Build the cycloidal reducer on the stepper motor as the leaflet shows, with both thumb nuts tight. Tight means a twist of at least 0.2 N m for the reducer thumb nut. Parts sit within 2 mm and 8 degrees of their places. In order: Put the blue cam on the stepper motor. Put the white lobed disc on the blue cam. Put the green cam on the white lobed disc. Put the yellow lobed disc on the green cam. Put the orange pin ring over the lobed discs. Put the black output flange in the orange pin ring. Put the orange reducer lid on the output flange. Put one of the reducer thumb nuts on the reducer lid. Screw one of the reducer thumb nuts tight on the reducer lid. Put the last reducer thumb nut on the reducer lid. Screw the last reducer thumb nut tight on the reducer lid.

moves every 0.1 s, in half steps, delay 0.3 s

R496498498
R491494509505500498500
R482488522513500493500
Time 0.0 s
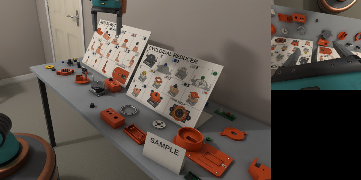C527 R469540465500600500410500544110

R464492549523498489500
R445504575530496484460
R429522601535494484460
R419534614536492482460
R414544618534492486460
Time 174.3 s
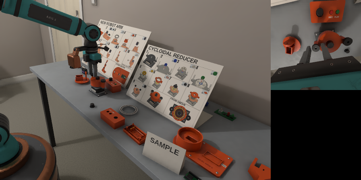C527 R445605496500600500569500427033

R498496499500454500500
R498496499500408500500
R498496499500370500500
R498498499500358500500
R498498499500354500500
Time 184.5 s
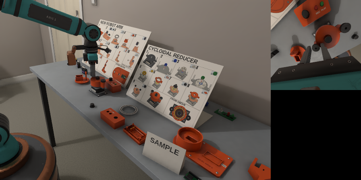C527 R445605496500600500532500405031

R498496499500508500500
R498496499500546500500
R498496499500592500500
R498496499500628500500
R498496499500644500500
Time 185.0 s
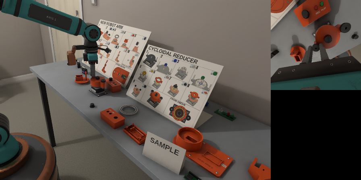C527 R445605496500600500527500404024

R498496499500648500500
R498496499500648500500
R498496499500650500500
R498496499500650500500
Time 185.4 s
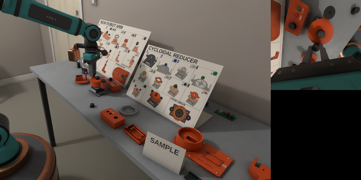C527 R445605496500600500464500407024

R498496499500650500500
R498496499500650500500
R498496499500650500500
R498496499500652500500
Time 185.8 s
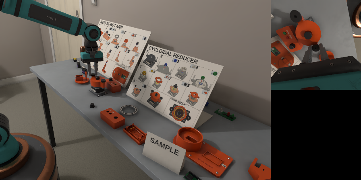C527 R445605496500600500404500473024

R498496499500652500500
R498496499501652498500
R498496499499652497500
R498496499498652499500
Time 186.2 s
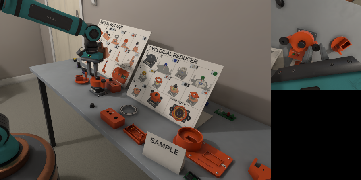C527 R445605496499600500410499544025

R498498499500652500500
R498498499500652500500
R498498499500650500500
R498498499498650499500
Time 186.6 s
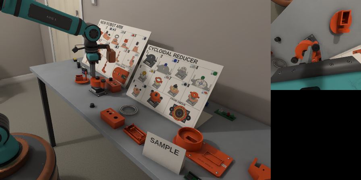C527 R445605496500600500473500596025

R498498499498652499500
R498498499498652499500
R498498499500652500500
R498498499500652500500
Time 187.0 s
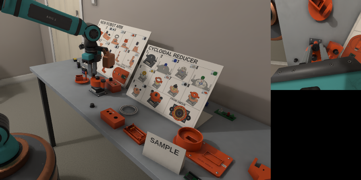C527 R445605496500600500553500585025

R498498499502652501500
R498498499500652500500
R498498499500652500500
R498498499500644500500
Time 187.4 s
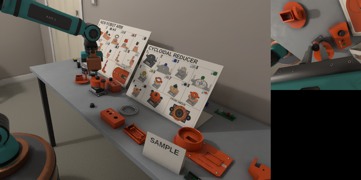C527 R445605496501600500598499517025

R498498499502604501500
R498496499502560501500
hold
hold
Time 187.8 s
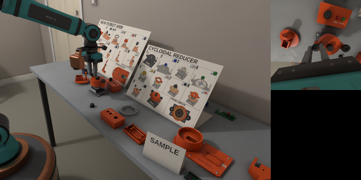C527 R445605496501600500580499440025

hold
hold
hold
hold
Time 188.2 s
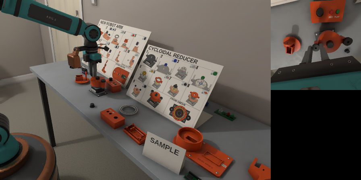C527 R445605496500600500569500428025

R498496499500500500510
R498496499500500500508
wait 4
R498498499
hold
hold
hold
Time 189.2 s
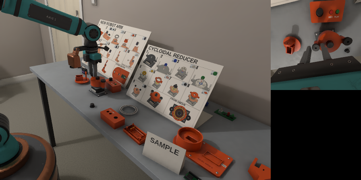C527 R445604496500600500569500428033

R498498499500454500500
R498498499500408500500
R498498499500370500500
R498498499500356500500
R498498499501352498500
R498498499501350498500
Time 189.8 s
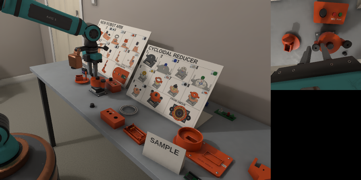C527 R445605496500600500581500442033

R498496499501350498500
R498496499501350498500
R498496499501350498500
R496498498501350498500
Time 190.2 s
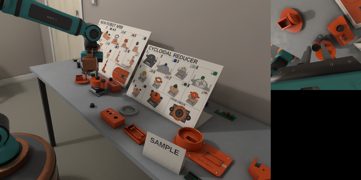C527 R445605496500600500598500519033

R496498498501350498500
R496498498500350500500
R498498499500350500500
R498498499500350500500
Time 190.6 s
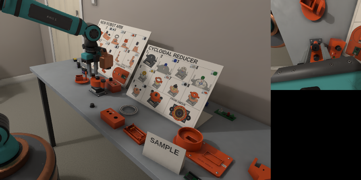C527 R445604496500600500552500585033

R498498499501350498500
R498496499501350498500
R498496499501350498500
R498498499500350500500
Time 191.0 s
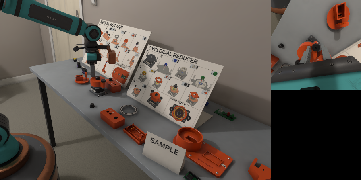C527 R445605496500600500471500596033

R498498499500350500500
R498498499500350500500
R498498499500350500500
R498498499500350500500
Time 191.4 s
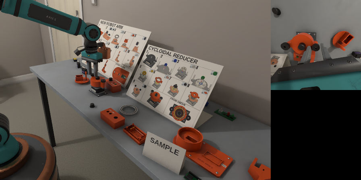C527 R445605496501600500406501533033

R498498499499350502500
R498498499499350502500
R498498499499350502500
R498498499500350500500
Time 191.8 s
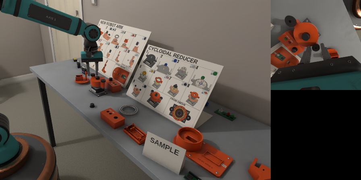C527 R445605496501600500408501462033

R498496499500350500500
R498496499500358500500
R498496499500396500500
R498498499
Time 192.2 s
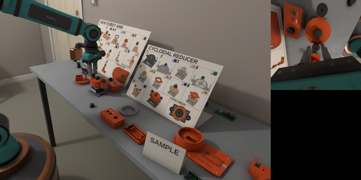C527 R445605496500600500466500406033

R498498499500478500500
R498498499500494500467
hold
hold
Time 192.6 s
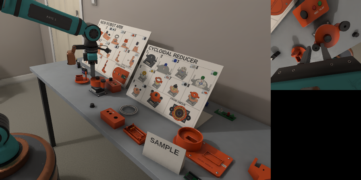C527 R445604496500600500529500404033

hold
R498498499500508500500
R498498499500546500500
R498498499500592500500
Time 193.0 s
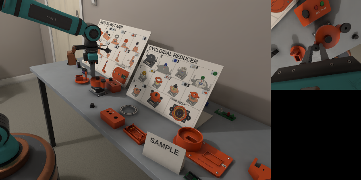C527 R445605496500600500532500405024

R498498499500628500500
R498498499500644500500
R498498499500650500500
R498498499500652500500
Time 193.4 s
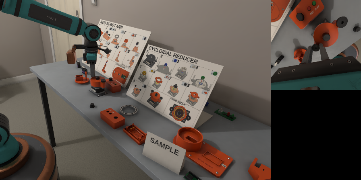C527 R445605496500600500504500400025

R498498499501652498500
R498498499501652498500
R498498499501652498500
R498498499501652498500
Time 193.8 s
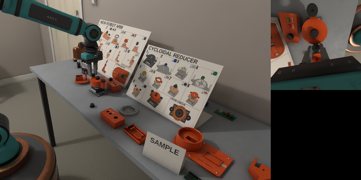C527 R445605496500600499430499429025

R498498499501650498500
R498496499501650498500
R500496500500652500500
R500496500500652500500
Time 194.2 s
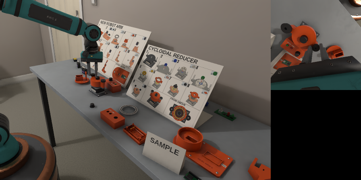C527 R445605496500600500400500504025

R500498500500652500500
R498498499499652497500
R496498498498652499500
R496498498500652500500
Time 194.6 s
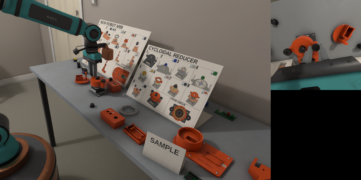C527 R445605496499600500436499577025

R498498499500652500500
R498498499500652500500
R498498499498652499500
R498498499500652500500
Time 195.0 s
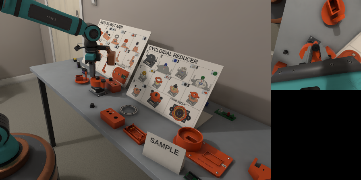C527 R445605496500600501524499597025

R498498499500652500500
R498496499500650500500
R498496499499650502500
R498496499499652502500
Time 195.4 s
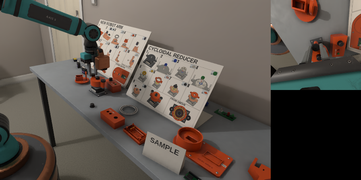C527 R445605496501600500588499547025

R498498499500652500500
R498498499500644500500
R498498499500606500500
hold
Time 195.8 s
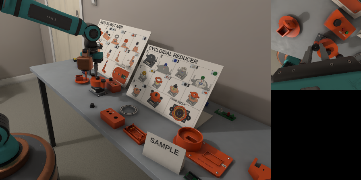C527 R445605496500600500597500476025

hold
hold
hold
hold
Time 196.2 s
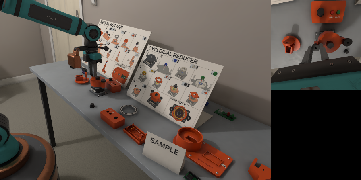C527 R445605496500600500570500429025

R498498499500502500510
R498498499500502500509
hold
hold
hold
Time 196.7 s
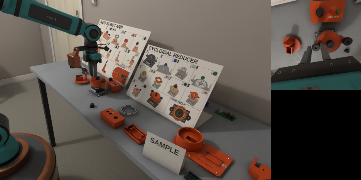C527 R445605496500600500569500428033

hold
R496478498501484498500
R493456496501468498500
R483428489501448498500
R470412483500436500517
R454402475500426500500
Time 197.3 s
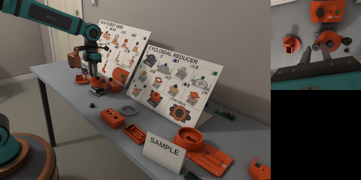C527 R445603496500600500571500430033

R443398467500424500500
R437404464500430500500
R440414463500438500500
R453432470500450500500
